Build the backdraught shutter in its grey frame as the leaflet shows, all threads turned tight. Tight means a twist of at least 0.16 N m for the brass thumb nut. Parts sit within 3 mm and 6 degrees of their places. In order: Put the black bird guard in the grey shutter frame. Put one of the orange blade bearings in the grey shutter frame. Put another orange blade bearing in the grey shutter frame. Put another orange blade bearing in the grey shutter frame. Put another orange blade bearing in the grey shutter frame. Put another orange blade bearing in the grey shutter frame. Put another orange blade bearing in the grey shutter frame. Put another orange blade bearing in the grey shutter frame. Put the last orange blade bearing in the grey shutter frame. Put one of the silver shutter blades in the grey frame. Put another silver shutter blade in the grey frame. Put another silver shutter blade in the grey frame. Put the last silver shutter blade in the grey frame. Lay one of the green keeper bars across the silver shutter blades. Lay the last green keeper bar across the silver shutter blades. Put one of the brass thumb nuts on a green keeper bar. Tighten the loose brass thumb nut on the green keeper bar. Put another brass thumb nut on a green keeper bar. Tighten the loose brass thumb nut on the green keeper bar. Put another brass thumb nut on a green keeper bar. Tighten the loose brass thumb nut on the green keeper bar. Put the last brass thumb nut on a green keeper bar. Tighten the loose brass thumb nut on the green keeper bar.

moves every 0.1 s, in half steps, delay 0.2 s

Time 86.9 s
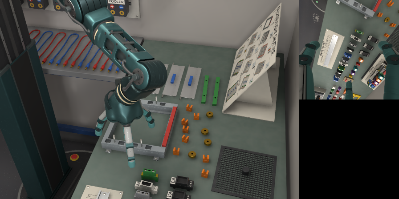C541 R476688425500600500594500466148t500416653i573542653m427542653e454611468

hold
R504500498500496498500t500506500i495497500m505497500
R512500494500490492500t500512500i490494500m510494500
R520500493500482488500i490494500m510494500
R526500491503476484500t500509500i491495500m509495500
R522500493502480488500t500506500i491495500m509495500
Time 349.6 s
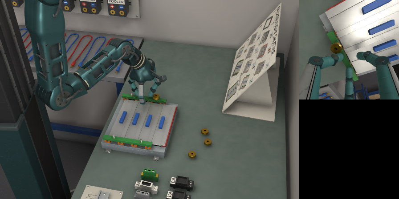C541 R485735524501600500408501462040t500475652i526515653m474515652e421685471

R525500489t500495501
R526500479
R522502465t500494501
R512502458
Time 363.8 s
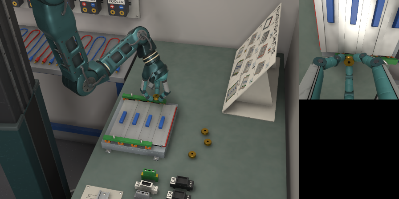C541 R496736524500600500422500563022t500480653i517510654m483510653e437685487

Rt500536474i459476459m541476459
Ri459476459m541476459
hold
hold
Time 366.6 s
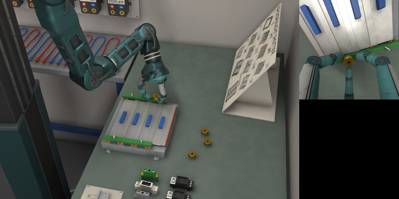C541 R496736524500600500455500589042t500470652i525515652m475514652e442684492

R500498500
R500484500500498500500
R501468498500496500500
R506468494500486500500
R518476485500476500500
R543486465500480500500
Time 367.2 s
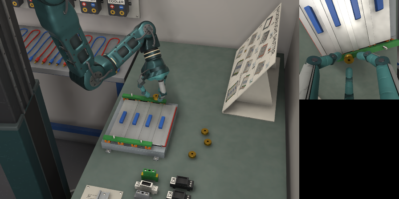C541 R496732524500600500454500589043t500470652i526515653m474515653e442684492

R566494446500488500500
R577498439500492500500
R579500437500492500500
R577500439500490500500
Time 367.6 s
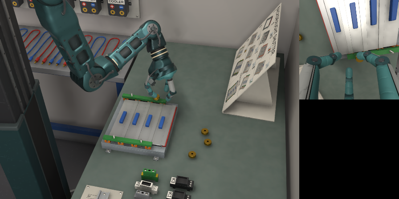C541 R504729517500600500442500581043t500470652i526515653m474515653e444684491

R575500438499490497500
R575500438499488497500
R576502440501486498500
R570512445501486498500
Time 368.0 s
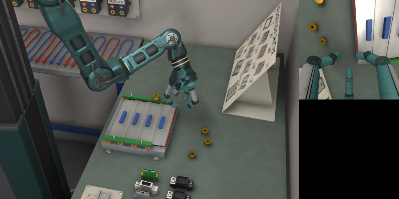C541 R521729503499600500436499577043t500470652i526515653m474515653e451682489

R560522452499488497500
R537530470498492499500
R514532488
R503522499
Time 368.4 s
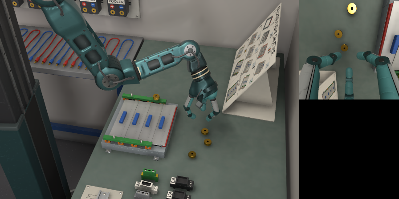C541 R537732491500600500429500570043t500470652i526515653m474515653e460679487

R500506500
R500500500501500498500
hold
R500500500
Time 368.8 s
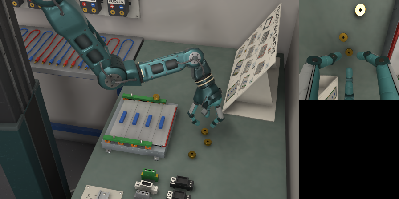C541 R539736490500600500428500569043t500470652i526515653m474515653e462679487

R500502500t500502500i497499500m503499500
R498516499t500504499i494496498m506497498
R498532499t500515495i481489491m519489491
R498544499t500503499i495497498m504497498
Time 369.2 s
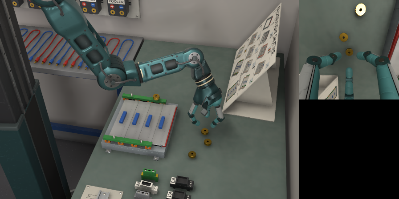C541 R539736489500600500428500569042t500471652i525515653m475515653e461679487

R500550500t500498502i504502502m496502502
R500542500t500493503
R500528500
R500514500
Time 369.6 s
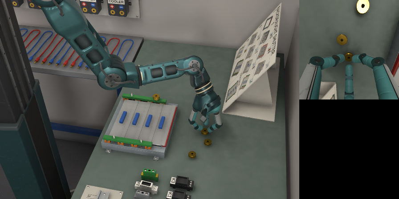C541 R538745489500600500428500569024t500477651i516509650m483510649e462679487

hold
hold
hold
Rt500505500i495497500m505497500
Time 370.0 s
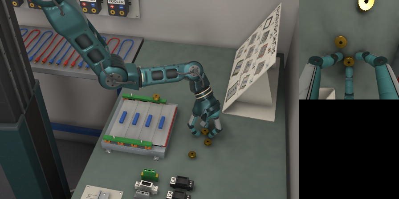C541 R538749489500600500428500569036t500473652i523513653m477513652e462679487

Rt500511500i490494500m510494500
Rt500512500i489494500m510494500
Rt500502499i496498498m504498498
Rt500504497i493496496m507496496
Rt500508494i488493492m512493492
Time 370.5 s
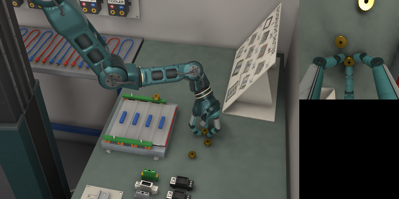C541 R538749489500600500428500569022t500481653i517510653m483510653e462679487

R500488500t500510495i487493493m512493493
R500466500
R497438501500498500500
R492414506500494500500
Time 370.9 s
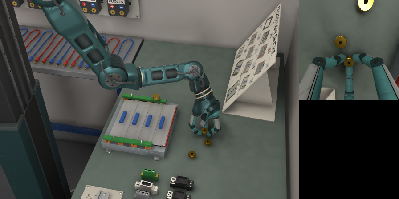C541 R538748489500600500428500569020t500481651i516509652m484509651e462679487

R479422514500484500500
R464454522499472502500
R455480530499464502500
R454490531500462500500
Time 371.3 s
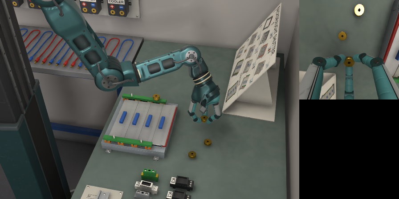C541 R536733491501600500424500565020t500482651i516509652m484509651e458680486

R455494530500462500500
R455496528500464500500
R457498530502464501500
R457498530502462501500
